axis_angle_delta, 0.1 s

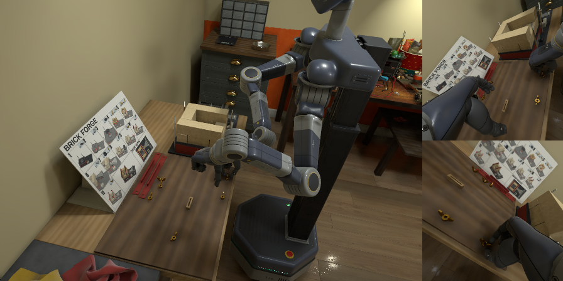R 324 262 28, 0 0 -100, 100 0 0, 7, tips 15 31 124, 15 62 126, 6 44 75, -10 40 66, -22 39 60. L 380 460 191, 0 -1 -100, -76 65 0, 80, tips 15 1 124, 24 -94 126, 7 -94 126, -10 -41 66, -21 -39 60. Base. Camera 282 1131 832, 12 -80 -59, -98 -20 8

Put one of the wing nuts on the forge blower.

right position: 0.0 0.0 0.0; gripper: 0.0; thumb: 0.0 0.4 0.0; index: 0.1 -0.5 0.0; middle: 0.0 0.0 0.0; ring: -0.1 0.0 0.0; little: 0.0 0.0 0.0
left position: 0.0 0.0 0.0; gripper: 8.0; thumb: 0.0 -0.1 0.0; index: 0.0 0.0 0.0; middle: 0.0 0.0 0.0; ring: 0.0 0.0 -0.1; little: 0.1 0.0 -0.1
base: 0.0 0.0 0.0
